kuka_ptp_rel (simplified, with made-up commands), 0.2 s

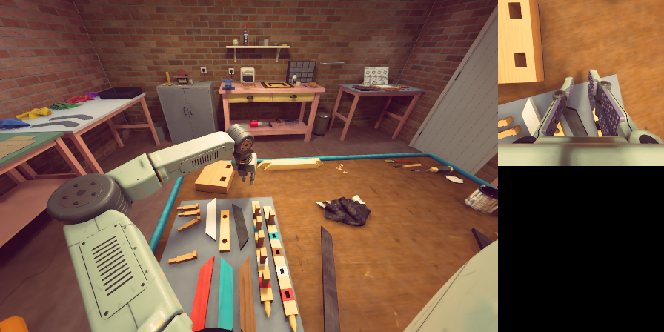R joints -24 103 85 104 89 75 -43, 714 -299 121, 26 -25 -93, -64 -77 3, 25. Torso joints 611. Base. Head -29 36. Camera 233 -42 577, 71 -39 -58, -48 -88 0

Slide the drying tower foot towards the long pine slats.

PTP_REL {A1 1.60, A2 0.01, A3 1.12, A4 -9.73, A5 -3.00, A6 3.16, A7 8.22}
GRIP(24.5)
